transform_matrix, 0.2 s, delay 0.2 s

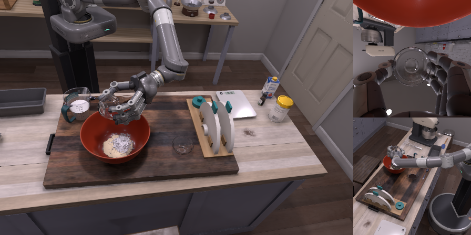R 704 -260 282, -13 -96 -25, 99 -14 0, 82, tips 0 -54 176, 30 46 178, 0 50 178, -30 38 177. Base. Camera 1213 -575 852, -41 56 -72, 72 68 12
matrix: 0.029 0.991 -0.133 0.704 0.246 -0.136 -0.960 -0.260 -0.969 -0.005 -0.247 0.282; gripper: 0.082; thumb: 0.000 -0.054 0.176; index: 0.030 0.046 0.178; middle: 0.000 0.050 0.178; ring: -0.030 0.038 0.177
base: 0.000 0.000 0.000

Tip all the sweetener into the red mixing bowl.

matrix: 0.094 0.991 -0.097 0.700 0.682 -0.135 -0.719 -0.281 -0.725 0.001 -0.689 0.264; gripper: 0.067; thumb: 0.000 -0.034 0.174; index: 0.030 0.032 0.177; middle: 0.000 0.033 0.176; ring: -0.030 0.033 0.176
